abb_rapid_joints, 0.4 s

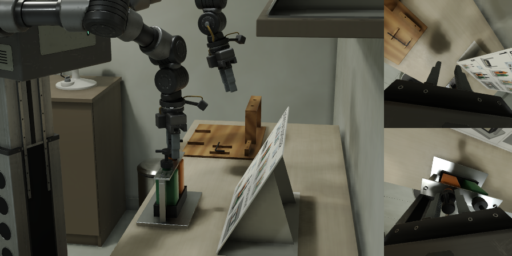R joints 96 -14 -122 83 -57 9 -47, 464 59 158, 0 0 -100, 83 -56 0, 32. L joints 113 54 -119 132 -74 -14 40, 456 360 282, 28 7 -96, 80 -58 19, 34. Torso joints 858. Camera 1508 -1240 733, -58 76 -29, 80 60 -1
T_ROB_R: MoveAbsJ [95.7,-14.2,-122.1,83.4,-57.4,9.1,-47.4], vmax, fine, tool0;
T_ROB_R: g_MoveTo 32.0;
T_ROB_L: MoveAbsJ [112.5,54.0,-118.8,131.6,-73.5,-13.7,40.1], vmax, fine, tool0;
T_ROB_L: g_MoveTo 33.5;
Set_torso [857.6];

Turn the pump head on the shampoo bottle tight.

T_ROB_R: MoveAbsJ [91.3,-12.1,-115.0,81.2,-65.3,5.2,-13.1], vmax, fine, tool0;
T_ROB_R: g_MoveTo 22.2;
